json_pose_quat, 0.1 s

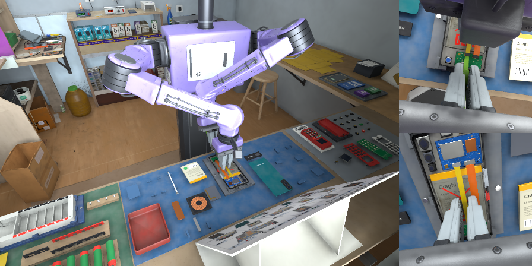R 451 -47 30, 0 0 -100, 13 -99 0, 12. L 375 -56 54, 47 6 -88, 12 -99 0, 10. Base. Camera 954 -294 618, -75 22 -62, 28 96 0
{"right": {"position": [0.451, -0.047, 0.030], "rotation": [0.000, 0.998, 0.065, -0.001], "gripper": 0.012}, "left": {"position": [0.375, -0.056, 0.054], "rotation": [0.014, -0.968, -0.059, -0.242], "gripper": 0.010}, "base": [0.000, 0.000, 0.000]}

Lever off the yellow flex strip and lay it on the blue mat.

{"right": {"gripper": 0.007}, "left": {"gripper": 0.000}}
